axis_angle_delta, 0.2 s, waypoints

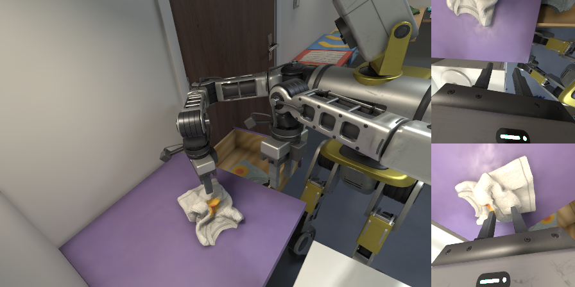R 446 -235 234, 0 0 -100, -32 -95 0, 34. L 337 -56 297, 10 0 -99, -99 -1 -10, 44. Base. Camera 683 194 719, -46 -67 -58, -75 64 -15

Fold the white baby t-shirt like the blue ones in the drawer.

right position: -1.0 -1.4 0.0; rotation: 0.00 0.00 -1.00 8.0
left position: 0.5 -0.5 -0.6; rotation: -0.15 0.99 0.00 0.5
base: 0.0 0.0 0.0
